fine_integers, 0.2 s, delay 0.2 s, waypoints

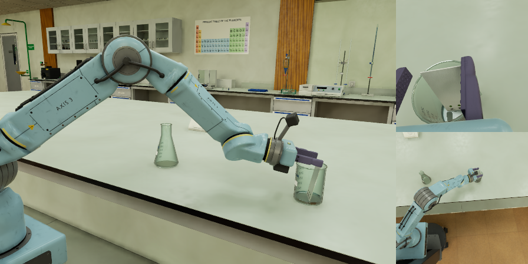R 522 -609 109, 34 -92 -18, -94 -35 1, 60. Camera -197 -723 322, 83 52 -21, 54 -84 2
52185,-60863,10939,16235,-11198,13423,6014

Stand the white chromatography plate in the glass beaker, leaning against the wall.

51488,-59283,12815,16236,-11197,13423,7200
